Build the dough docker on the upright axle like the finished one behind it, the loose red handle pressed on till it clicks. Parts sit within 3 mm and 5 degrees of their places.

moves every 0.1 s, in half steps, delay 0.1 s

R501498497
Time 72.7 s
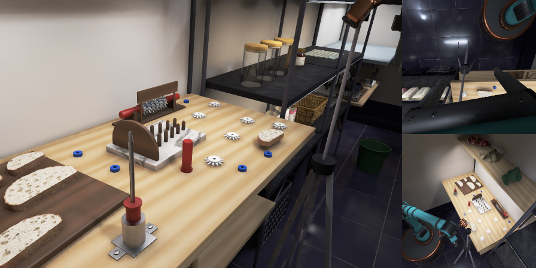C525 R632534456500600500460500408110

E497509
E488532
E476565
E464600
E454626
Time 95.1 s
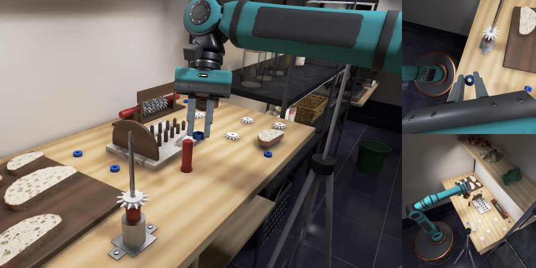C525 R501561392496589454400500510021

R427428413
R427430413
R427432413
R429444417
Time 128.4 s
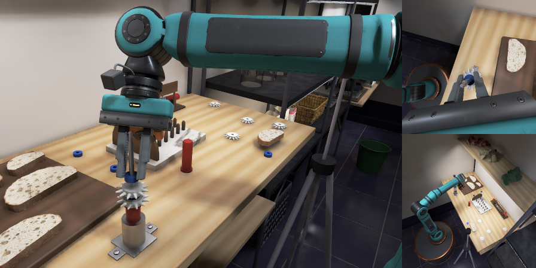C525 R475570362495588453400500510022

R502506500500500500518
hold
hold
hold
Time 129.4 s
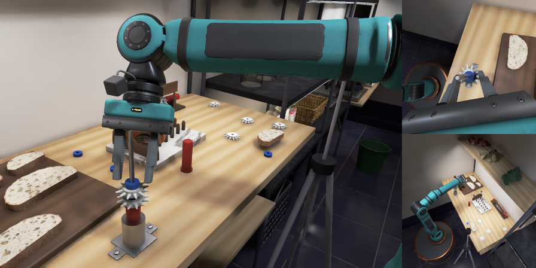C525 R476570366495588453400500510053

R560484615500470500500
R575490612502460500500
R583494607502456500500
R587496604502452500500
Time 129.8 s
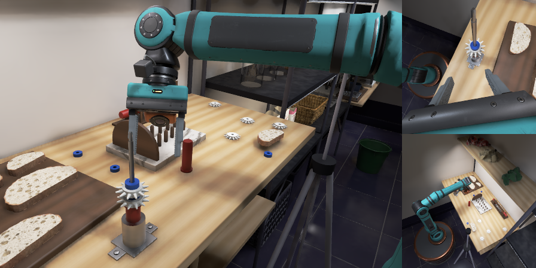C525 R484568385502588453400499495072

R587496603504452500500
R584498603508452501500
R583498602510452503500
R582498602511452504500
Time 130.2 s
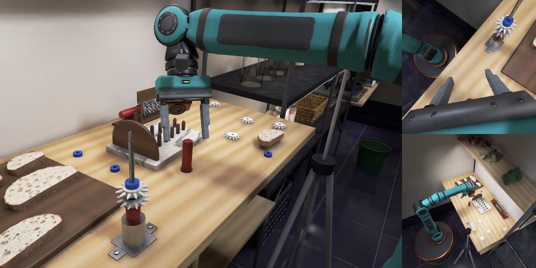C525 R498568404514589456405499468072

R582498604510452502500
R584498605510452503500
R585500604506452501500
R583502604504452501500
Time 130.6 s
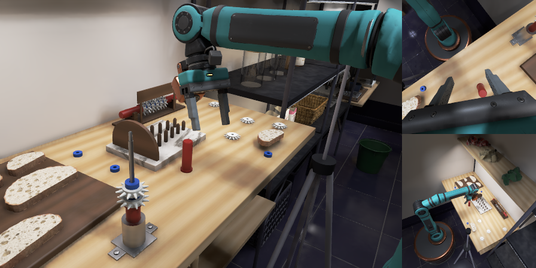C525 R514568424523592468420499440072

R584508603501450498500
R582512603500450497500
R581516602499450496500
R581518601497452493500
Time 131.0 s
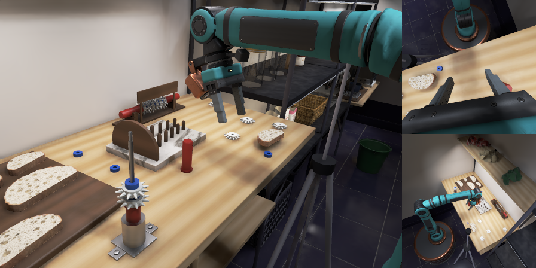C525 R526569440531592475437499422072

R581520600496452491500
R581524598497452488500
R581526598500452491500
R579530601500452494500
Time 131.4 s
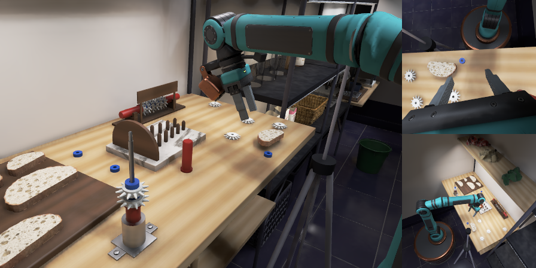C525 R540573457540590482462499408072

R579532602501452496500
R577534604501450498500
R576534602502450500500
R576534602502450500500
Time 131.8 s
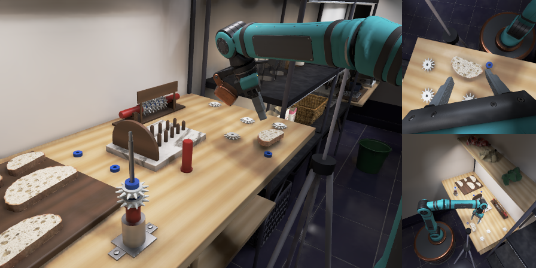C525 R554579475546588494489499401072

R576534603502450500500
R575534602502450500500
R574534600502452500500
R570532596502454498500
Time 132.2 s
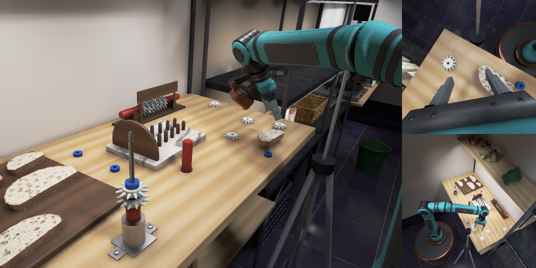C525 R567585493546589507518499402072

R560528581502460499500
R545520563503468499500
R527510536
R512502516
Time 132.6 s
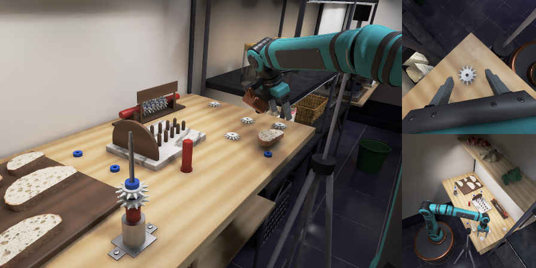C525 R578591508543588518541499409072

hold
R501496498502498501500
hold
hold
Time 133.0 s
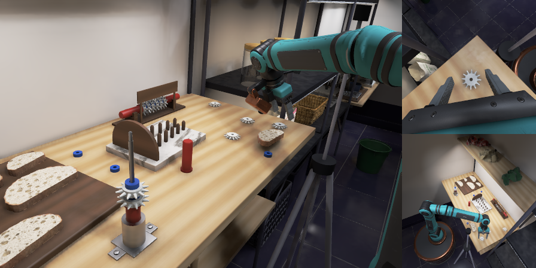C525 R579591511542588520544500410072

R499516497
R499532497
R499548497
R500548496
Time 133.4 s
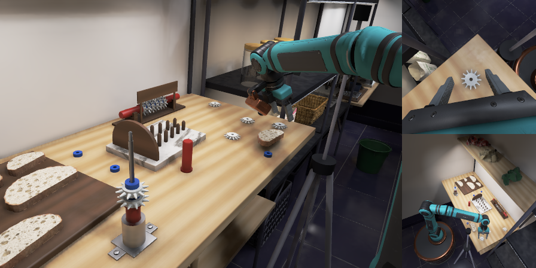C525 R579594511542588521544500410072

R499538497
R500524496
R501510498
hold
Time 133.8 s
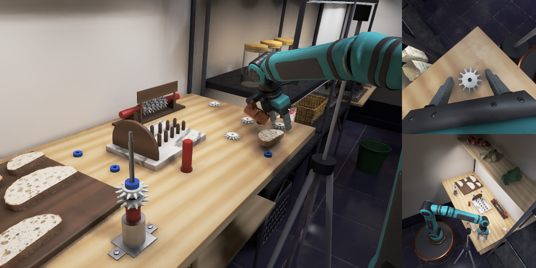C525 R579601511542588521544500410072

R501498498
R501498498500500500460
R502498496500500500460
R502496496500500500460
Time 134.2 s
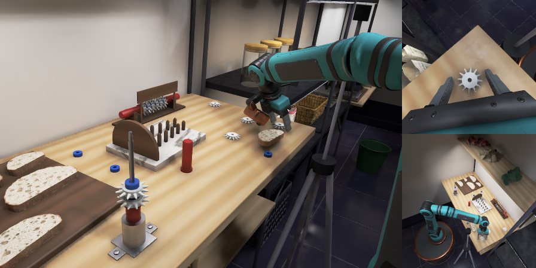C525 R579602511542588521544500410064

R502496496500500500490
R501496498500500500490
R501498498500500500490
hold
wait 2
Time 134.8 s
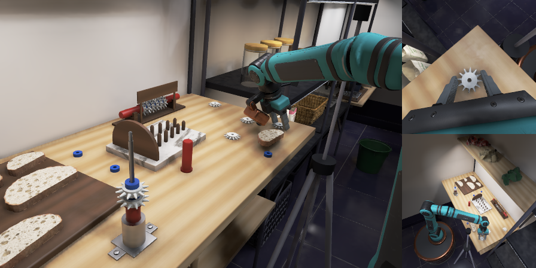C525 R579602510542588521544500410053

hold
hold
hold
hold
R500496496
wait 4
R497470492500498500500
R490444484500496500500
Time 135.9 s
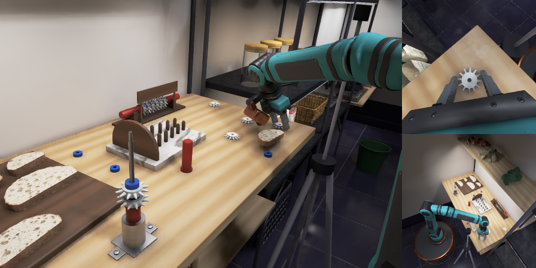C525 R579602510542588521544500410053

R473422460502488501500
R455422434500482500500
R439432411500476500500
R431444399500474500500
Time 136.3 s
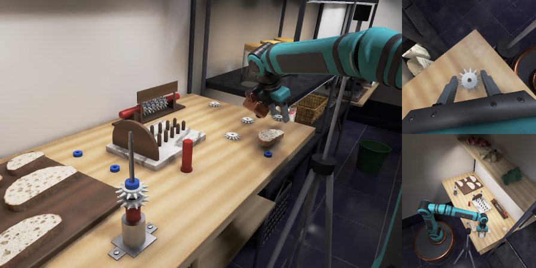C525 R575591505541588523550500413053

R427454394500472500500
R426456392499472502500
R425456392499470502500
R425456393499470502500
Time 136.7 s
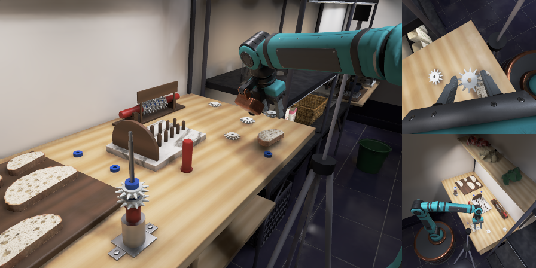C525 R562582487537588530563500422053

R424456393499470501500
R424456392499472501500
R424456393499472501500
R426458392500472500500
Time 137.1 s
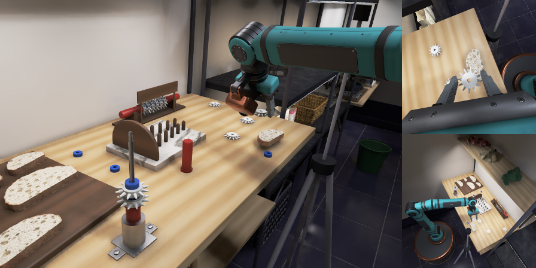C525 R549575469531588536576500435053

R426456393500470500500
R424458392500470500500
R424456392498470501500
R424458392498472501500
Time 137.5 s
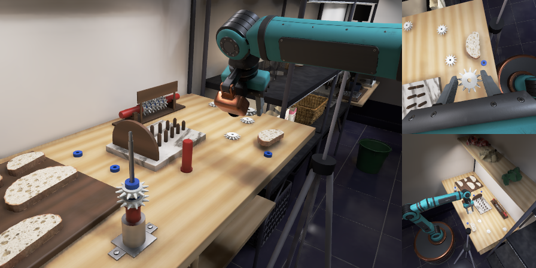C525 R536568451524588541586500449053

R425456393498472501500
R424456392498472501500
R424456394498470501500
R423456392498470501500
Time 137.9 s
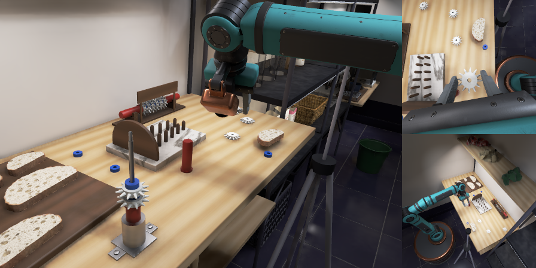C525 R521559430516588544594500466053

R424458392500470500500
R424456392501472502500
R424458393500472502500
R423456392498472502500
